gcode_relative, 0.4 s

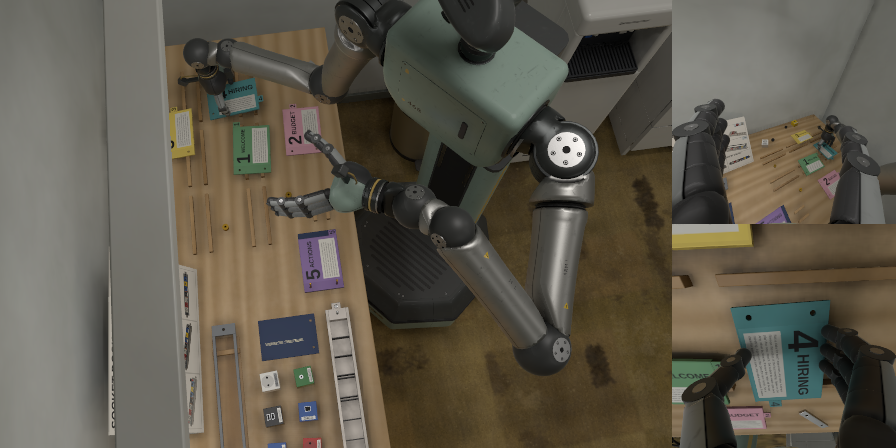R 221 -631 29, -11 8 -99, -61 -79 0, 80, tips 0 -48 145, 23 50 147, 0 50 147, -23 50 147. L 423 -108 622, 31 -92 -24, -94 -33 4, 126, tips 0 76 145, 23 -74 147, 0 -74 147, -23 -74 147. Base. Camera 744 288 1758, -24 -23 -94, -67 74 -1

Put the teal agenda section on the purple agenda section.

T1 G91 G1 X-0.1 Y-0.2 Z5.3 A0.0 B0.0 C0.0 S64.7
T1 M100 (thumb) 0.0 6.3 -0.9
T1 M100 (index) 0.0 -4.2 -0.2
T1 M100 (middle) 0.0 -4.4 -0.2
T1 M100 (ring) 0.0 -3.4 -0.2
